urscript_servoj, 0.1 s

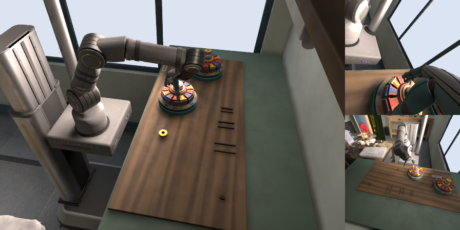R joints 29 21 37 83 19 100 -117, 403 70 144, -4 -3 -100, -59 81 0, 81, tips 13 -10 103, 20 88 105, 5 89 106. Torso joints 446. Base. Camera 545 -699 765, -13 71 -69, 98 18 0
servoj([0.5135, 0.3689, 0.6501, 1.4505, 0.3265, 1.7503, -2.0435])
rq_move(0)
set_thumb([0.013, -0.010, 0.103])
set_index([0.020, 0.088, 0.105])
set_middle([0.005, 0.089, 0.106])
set_torso([0.446])
set_base([0.000, 0.000, 0.0000])

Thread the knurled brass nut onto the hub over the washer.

servoj([0.5241, 0.3664, 0.6461, 1.4596, 0.3240, 1.7502, -2.0584])
set_thumb([0.013, -0.009, 0.104])
set_index([0.020, 0.086, 0.105])
set_middle([0.005, 0.089, 0.105])
